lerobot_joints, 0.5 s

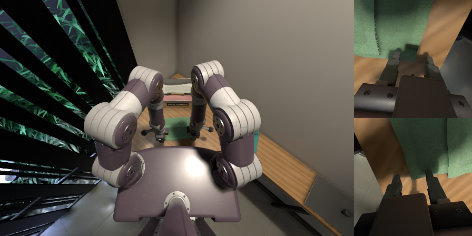R joints -21 41 38 113 -1 -12 -71, 294 -101 844, 0 1 -100, 100 4 0, 49. L joints -23 31 54 105 0 -9 -65, 280 97 844, 1 0 -100, -100 -4 -1, 49. Torso joints 800. Base. Head 0 63. Camera 5 0 1655, 45 0 -89, 0 -100 0
{"right_j1.pos": -20.5, "right_j2.pos": 41.0, "right_j3.pos": 37.6, "right_j4.pos": 112.8, "right_j5.pos": -1.1, "right_j6.pos": -11.8, "right_j7.pos": -70.7, "right_grip.pos": 52, "left_j1.pos": -22.7, "left_j2.pos": 30.6, "left_j3.pos": 53.7, "left_j4.pos": 104.5, "left_j5.pos": 0.2, "left_j6.pos": -9.3, "left_j7.pos": -65.1, "left_grip.pos": 53, "t1.pos": 799.7, "forward.pos": 0.0, "left.pos": 0.0, "turn_left.pos": 0.0, "pan.pos": 0.1, "tilt.pos": 62.9}

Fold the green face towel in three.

{"right_j1.pos": -20.9, "right_j2.pos": 45.4, "right_j3.pos": 38.6, "right_j4.pos": 109.2, "right_j5.pos": -0.9, "right_j6.pos": -13.7, "right_j7.pos": -70.5, "right_grip.pos": 52, "left_j1.pos": -22.5, "left_j2.pos": 35.4, "left_j3.pos": 54.8, "left_j4.pos": 100.5, "left_j5.pos": 0.1, "left_j6.pos": -11.3, "left_j7.pos": -65.2, "left_grip.pos": 53, "t1.pos": 799.7, "forward.pos": -0.1, "left.pos": 0.0, "turn_left.pos": 0.0, "pan.pos": 0.2, "tilt.pos": 62.9}
